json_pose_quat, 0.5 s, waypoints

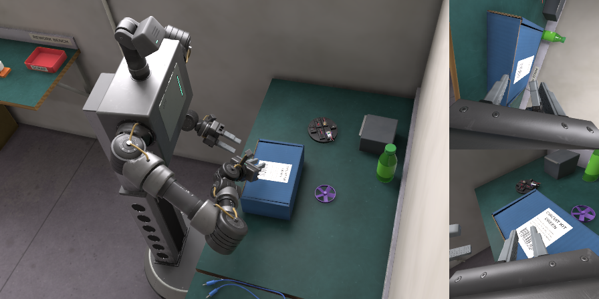R 397 23 165, 39 73 -57, 88 -47 0, 25. L 289 93 169, 88 -17 -44, 44 -3 90, 60. Base. Camera 696 -1057 1664, -23 59 -78, 97 21 -13
{"right": {"position": [0.397, 0.023, 0.165], "rotation": [0.240, -0.759, -0.455, -0.398], "gripper": 0.025}, "left": {"position": [0.289, 0.093, 0.169], "rotation": [0.418, 0.640, 0.556, 0.327], "gripper": 0.060}, "base": [0.000, 0.000, 0.000]}

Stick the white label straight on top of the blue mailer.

{"right": {"position": [0.388, -0.012, 0.207], "rotation": [0.240, -0.760, -0.455, -0.397], "gripper": 0.060}, "left": {"position": [0.289, 0.092, 0.169], "rotation": [0.419, 0.639, 0.555, 0.329]}}
